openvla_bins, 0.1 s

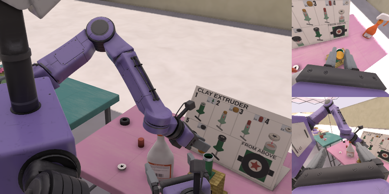R 57 161 782, -26 -39 88, 96 -19 20, 94. L 186 156 1095, 73 43 52, 33 44 -83, 27. Base. Camera 875, 0 -88 -47

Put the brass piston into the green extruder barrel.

128 128 128 128 128 128 255 128 129 128 128 128 128 0 128 128 128
